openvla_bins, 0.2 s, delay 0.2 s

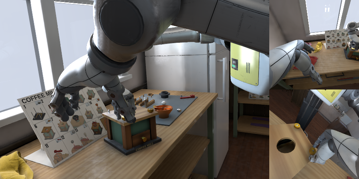R -39 108 959, 8 97 21, 90 2 -43, 19, tips 14 25 134, 16 76 135, 7 46 77, -11 43 69. L -64 38 445, 15 71 68, 95 9 -31, 104, tips 9 10 133, 25 -112 135, 6 -113 135, -11 -113 131. Base. Camera 473, -8 -97 -23

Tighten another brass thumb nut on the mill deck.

128 128 128 121 45 108 46 128 128 128 128 128 128 127 128 129 128 128 128 128 128 128 128 128 128 255 128 128 128 128 128 128 128 128 128 128 128 128 128 128 128
